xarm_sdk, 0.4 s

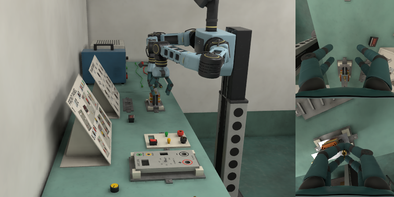R 368 -44 120, 0 0 -100, -32 -95 0, 0, tips 19 -5 130, 19 6 131, -19 6 131, -19 -8 130. L 363 236 161, 0 0 -100, 100 -1 0, 55, tips 19 36 131, 19 -35 131, -19 -35 131, -19 36 131. Base. Camera 581 1778 635, -9 -95 -31, -100 10 1
right.set_servo_cartesian([367.8, -43.5, 120.1, 179.8, -0.4, -18.5])
right.set_gripper_position(0)
right.move_thumb(18.7, -5.2, 130.5)
right.move_index(18.6, 5.6, 131.1)
right.move_middle(-18.6, 6.0, 130.7)
right.move_ring(-18.6, -7.9, 130.4)
left.set_servo_cartesian([363.2, 235.7, 161.1, 179.8, 0.0, 89.6])
left.set_gripper_position(421)
left.move_thumb(18.6, 36.0, 130.5)
left.move_index(18.6, -35.4, 130.9)
left.move_middle(-18.6, -35.3, 130.7)
left.move_ring(-18.6, 35.8, 131.0)
base.move(0.0, 0.0, 0.0)

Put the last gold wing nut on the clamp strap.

right.set_servo_cartesian([367.8, -42.7, 118.4, 179.8, -0.4, -18.5])
right.move_thumb(18.7, 4.1, 126.2)
right.move_index(18.6, -10.4, 122.8)
right.move_middle(-18.6, -8.8, 123.0)
right.move_ring(-18.6, 5.9, 123.3)
left.set_servo_cartesian([363.3, 235.5, 161.1, 179.8, 0.0, 89.6])
left.set_gripper_position(426)
left.move_thumb(18.6, 36.2, 130.5)
left.move_index(18.6, -35.8, 131.0)
left.move_middle(-18.6, -35.6, 130.7)
left.move_ring(-18.6, 36.4, 131.0)
base.move(0.0, -0.2, 0.0)
